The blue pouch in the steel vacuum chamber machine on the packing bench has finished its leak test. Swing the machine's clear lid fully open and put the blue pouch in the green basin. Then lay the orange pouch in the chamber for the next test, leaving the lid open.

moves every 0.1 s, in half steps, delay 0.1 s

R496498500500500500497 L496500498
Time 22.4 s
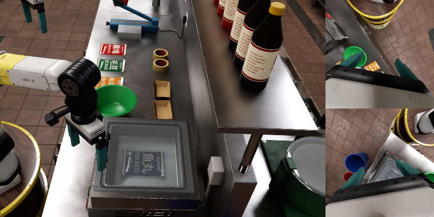C541 R461681400500600500428500569110e384640432 L377681576500600500428500569110e311639523

R496506507499498497500
R497516519498494495489 L497498501
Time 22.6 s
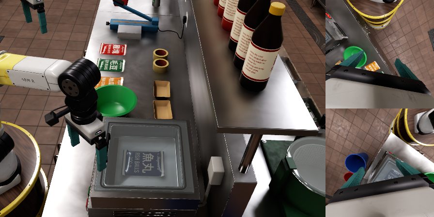C541 R461681400500600500428500569110e384640432 L377681576500600500428500569110e311639523

R496530538496486491500 L497498501
R495546558496480487481
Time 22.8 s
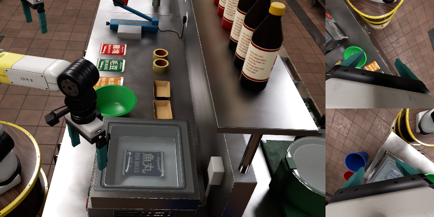C541 R461684403502600499426503567099e381640433 L377681576500600500428500569110e311639523

R493558571495476484500
R494562578494474481492
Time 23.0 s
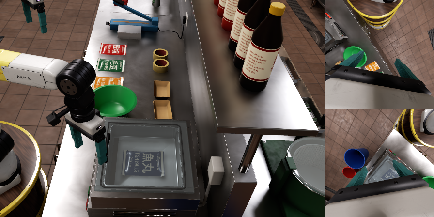C541 R461690410508600497421508560090e375638436 L377681576500600500428500569110e311639524

R493564580492474480500
R492566581492474480491
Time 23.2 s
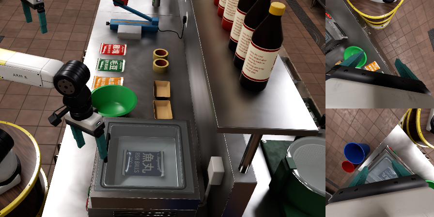C541 R461697419515599496416515552082e366637439 L377681576500600500428500569110e311639524

R494566582494474481500
R496566583494472481491
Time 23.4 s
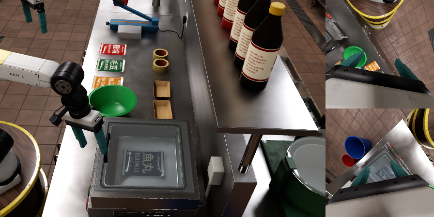C541 R460706430525597494412525540073e356637441 L377681576500600500428500569110e311639524

R495566580494472481500
R494564582494472481491e463504510
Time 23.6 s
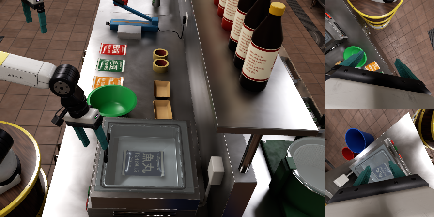C541 R460712437530595494410530532064e353637441 L377681576500600500428500569110e311639524

R494564582495474479500
R495566580494474481492
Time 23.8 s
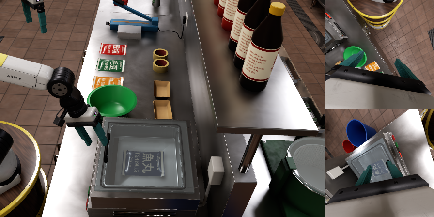C541 R459721448539592496410539520055e347637443 L377681576500600500428500569110e311639524

R496562579494474481500
R495560576496474482497
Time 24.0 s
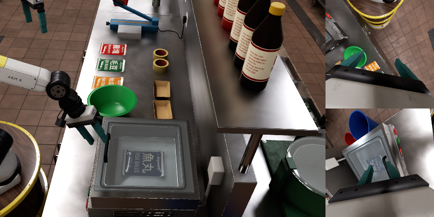C541 R459727455544590497411544512047e347637443 L376681576500600500428500569110e311639524

R495548563496480487500
R496534543498486490500
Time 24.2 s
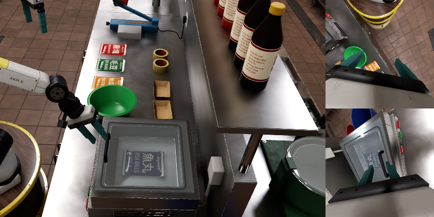C541 R459734464551586499414551502044e347637444 L376681576500600500428500569110e311639523

R497518523499492493500
R498506508501496498500
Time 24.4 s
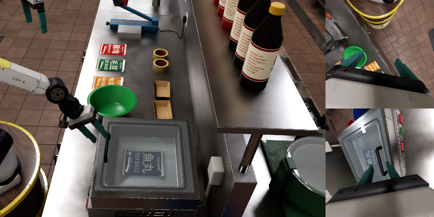C541 R458737467553585501415553499044e348637445 L377681576500600500428500569110e311639523

hold
hold
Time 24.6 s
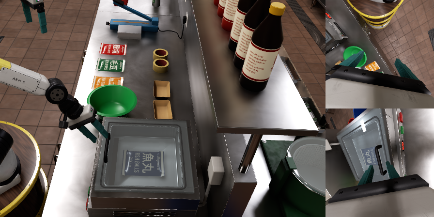C541 R459737468553585501415553498044e348637445 L376681576500600500428500569110e311639523

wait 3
R497496496
hold
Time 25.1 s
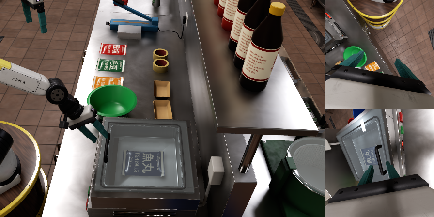C541 R459737468553585501415553498044e348637445 L376681576500600500428500569110e311639524

hold
R501502498
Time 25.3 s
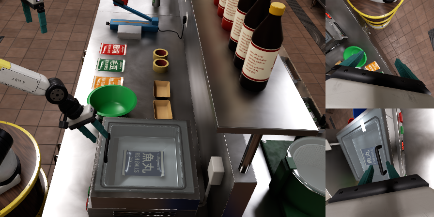C541 R458736467553585501415553498044e348637444 L377681576500600500428500569110e311639524

R505512498
R513524497
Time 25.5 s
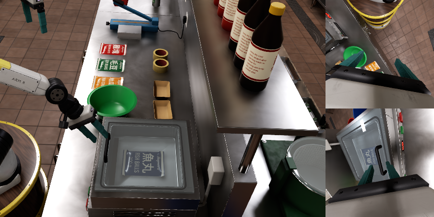C541 R459737467553585501415553498044e348637444 L376681576500600500428500569110e311639524

R521536499
R525540499
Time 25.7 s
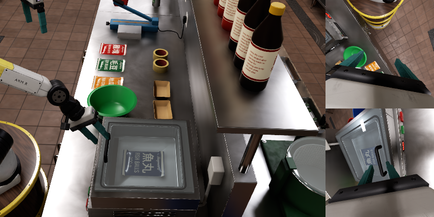C541 R460739467553585501415553498044e351637445 L376681576500600500428500569110e311639524

R521538497
R516530499
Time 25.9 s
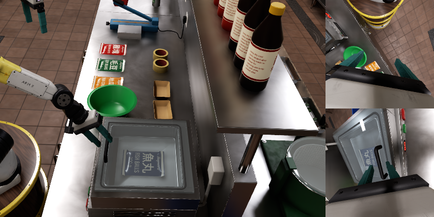C541 R463744467553585501415553498044e357636446 L377681576500600500428500569110e311639524

R507516499
hold
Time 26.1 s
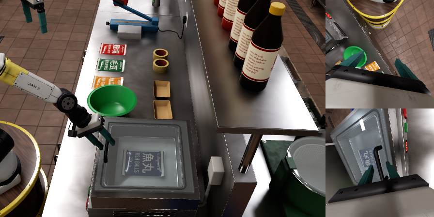C541 R465748467553585501415553498044e363636446 L377681576500600500428500569110e311639523

hold
R498498499500500500460
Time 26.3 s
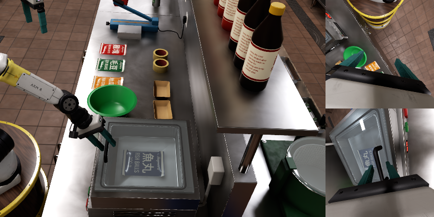C541 R466748467553585501415553498044e363636446 L377681576500600500428500569110e311639523

R498498499500500500460
R498498499500500500460
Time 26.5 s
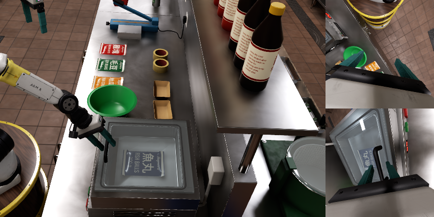C541 R465748467553585501415553498044e363636446 L376681576500600500428500569110e311639523

R498498499500500500464
hold
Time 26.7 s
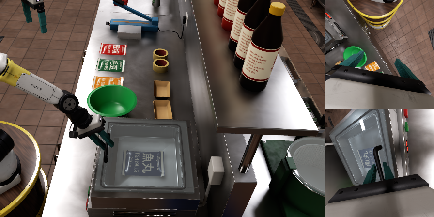C541 R466748468553585501415553498014e363636446 L377681576500600500428500569110e311639523

R496498498
R496496498
R501478498
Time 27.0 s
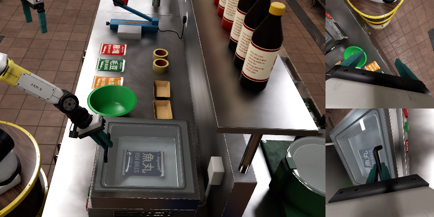C541 R466748468553585501415553498014e363636446 L377681576500600500428500569110e311639523

R505452498
R514416498
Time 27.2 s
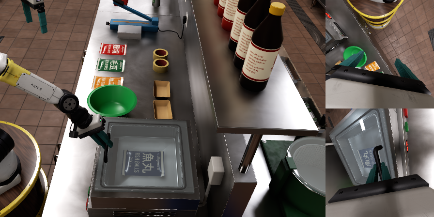C541 R466748468552585501415552499014e363636446 L377681576500600500428500569110e311639523

R523392498e462500499
R535382498500498496500e478500500
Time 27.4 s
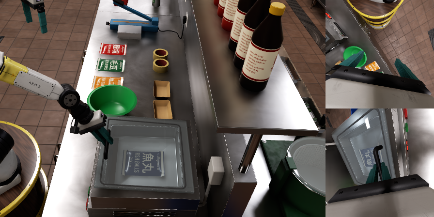C541 R467738468550586501414550499014e358636444 L377681576500600500428500569110e311639523

R544382498
R555384499498498495500
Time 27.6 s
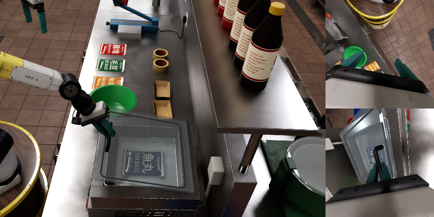C541 R470726468549587501413549499014e357636443 L376681576500600500428500569110e311639523

R564390499498498495500
R572394501
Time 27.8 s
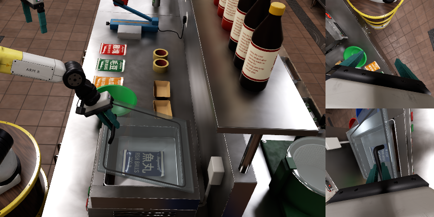C541 R474718468548588501412548499014e359636443 L376681576500600500428500569110e311639523

R579400500501498494500
R586408499
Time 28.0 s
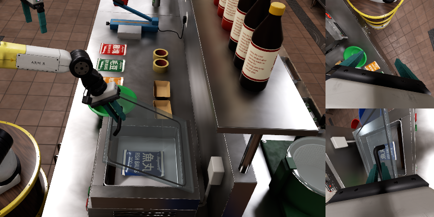C541 R480707468548588500412548499014e364637442 L376681576500600500428500569110e311639523

R592416500501496494500
R598424501
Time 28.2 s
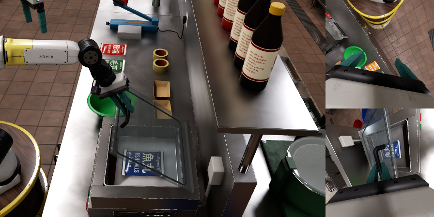C541 R490695468547588500412547499014e377638440 L376681576500600500428500569110e311639524

R598434501501496494500
R585452501
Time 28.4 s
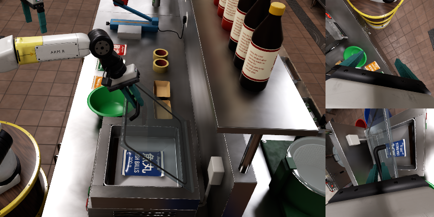C541 R496689468547588500412547499014e382639440 L376681576500600500428500569110e311639524

R564470499502496496516
R538486499
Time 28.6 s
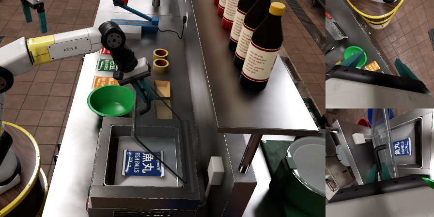C541 R505683468547588500412547499014e392642439 L376681576500600500428500569110e311639524

hold
hold
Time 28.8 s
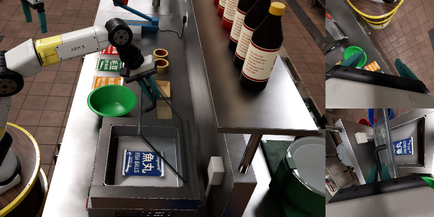C541 R508681468546589500411546499017e397644440 L377681576500600500428500569110e311639524

R497494496
R486478497501498494500
